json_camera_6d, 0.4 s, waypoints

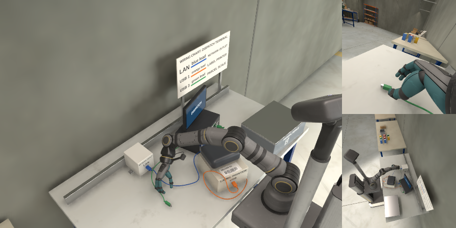R -18 342 1370, 30 92 24, -76 39 -52, 34, tips 12 16 104, 18 63 105, 3 63 105. Base. Camera 1219, -4 -77 -64
{"arm": {"position": [-0.018, 0.342, 1.370], "rotation": [0.574, 0.023, -0.819, -0.760, 0.387, -0.522], "gripper": 0.034, "thumb": [0.012, 0.016, 0.104], "index": [0.018, 0.063, 0.105], "middle": [0.003, 0.063, 0.105]}, "base": [0.000, 0.000, 0.000]}

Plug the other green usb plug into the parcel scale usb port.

{"arm": {"position": [-0.024, 0.380, 1.382], "rotation": [0.690, 0.062, -0.721, -0.674, 0.417, -0.610], "gripper": 0.034, "thumb": [0.011, 0.016, 0.104], "index": [0.018, 0.063, 0.105], "middle": [0.004, 0.063, 0.105]}, "base": [0.000, 0.000, 0.000]}
